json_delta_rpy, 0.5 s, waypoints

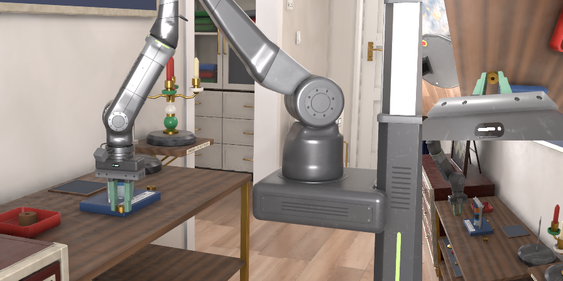R 502 177 47, 0 0 -100, 99 13 0, 25. Base. Camera -297 1435 476, 40 -90 -18, -91 -41 0

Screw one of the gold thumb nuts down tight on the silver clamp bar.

{"arm": {"position": {"x": 27.8, "y": -26.4, "z": 113.9}, "rotation": {"roll": 0.2, "pitch": -0.1, "yaw": 36.5}, "grip": 0.00}, "base": {"forward": -0.1, "left": -0.1, "turn_left": 0.0}}
